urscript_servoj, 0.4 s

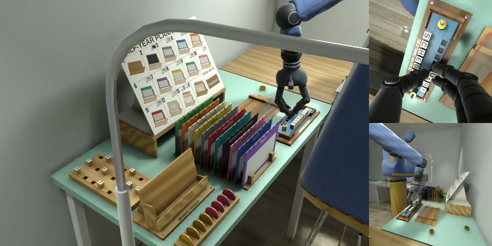R joints 100 66 -130 124 -71 -11 122, 490 -458 61, -12 -10 -99, 90 40 -15, 5, tips 0 -14 176, 15 12 177, -15 15 178. Torso joints 812. Base. Camera -74 765 856, 56 -61 -56, -74 -67 0
servoj([1.7491, 1.1470, -2.2632, 2.1674, -1.2366, -0.1894, 2.1224])
rq_move(246)
set_thumb([0.000, -0.014, 0.176])
set_index([0.015, 0.012, 0.177])
set_middle([-0.015, 0.015, 0.178])
set_torso([0.812])
set_base([0.000, 0.000, 0.0000])

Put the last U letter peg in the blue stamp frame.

servoj([1.7448, 1.1466, -2.2697, 2.1639, -1.2260, -0.1954, 2.1182])
rq_move(255)
set_thumb([0.000, -0.011, 0.175])
set_index([0.015, 0.011, 0.177])
set_middle([-0.015, 0.009, 0.176])
set_torso([0.811])
set_base([0.000, 0.000, -0.0001])
